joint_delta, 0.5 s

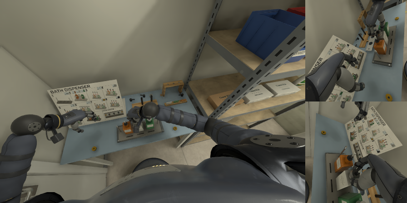R joints 28 23 -61 115 26 -71 19, 405 27 144, 0 0 -100, 64 76 0, 26, tips 15 27 124, 23 67 125, 6 68 125, -10 40 64, -21 39 57. L joints -4 44 5 125 63 -79 -21, 411 274 216, 0 0 -100, -71 71 0, 62, tips 15 -8 125, 24 -85 125, 6 -85 125, -10 -40 66, -21 -39 60. Torso joints 897. Base. Camera 120 -17 738, 56 -13 -82, -23 -97 0

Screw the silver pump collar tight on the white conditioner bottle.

R494515503508504507497485t501507498i499496499m500495498r500500495l500500496 L500500500500500500500499t500500500i500499500m500500500r500500499l500500500 B500500500
